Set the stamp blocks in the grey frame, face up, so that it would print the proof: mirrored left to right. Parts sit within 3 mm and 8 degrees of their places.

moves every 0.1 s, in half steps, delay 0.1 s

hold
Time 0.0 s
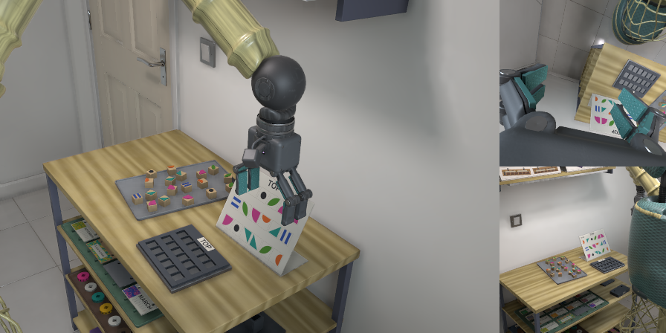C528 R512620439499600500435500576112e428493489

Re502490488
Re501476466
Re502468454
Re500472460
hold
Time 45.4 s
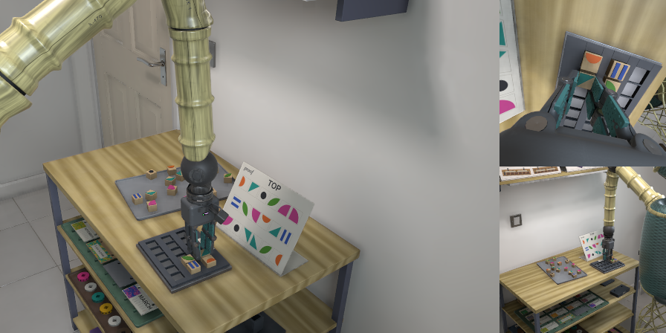C528 R475694501500600500417500444025e461517496

R498500500
R500494500
R500488500
R498482502
R494472504
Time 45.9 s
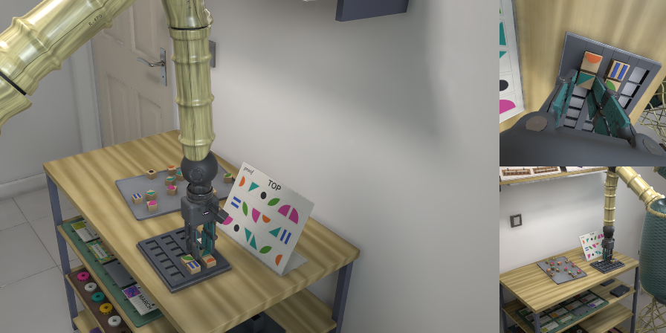C528 R475694501500600500417500444030e461516496

R490464510
R477464529
R460470550500502500504
R451484570e430490555
R447494586500502500500
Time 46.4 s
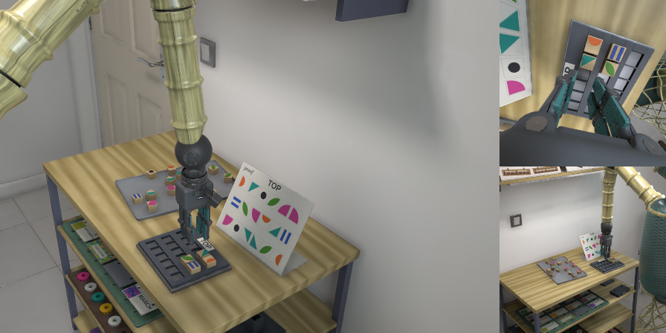C528 R470685508500600500417500444031e449509502

R453500590500504500500
R461500592
R472500593500502500500e420518561
R483498593502502500500e426520553
R493498590502504500500e430526551
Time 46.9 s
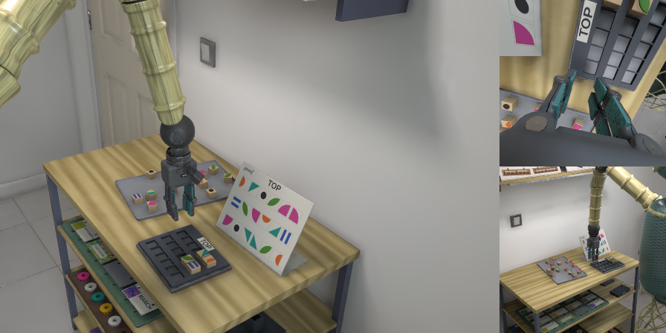C528 R459685532500600499416500446034e425512521

R503498590e436532548
R513500592500502500500e450536544
R523500591500504500500
R535500591
R543500588502502500500e489546528
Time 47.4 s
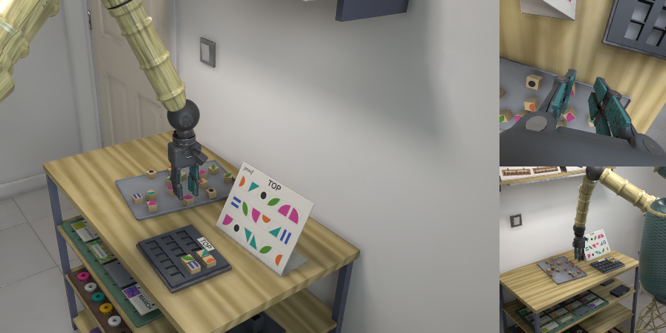C528 R461685557500600499414500449034e407522534

R547504578502502500500
R549508568502502500500
R542512552502502500500
R529512537e518530509
R517512519e516518503
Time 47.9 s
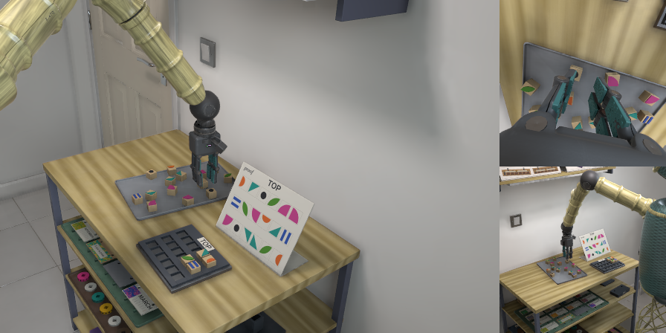C528 R473687578500600499413499451034e406535542

R508512508e508512504
R502508502e504506502
R500504502e502502500
Re500502500
hold
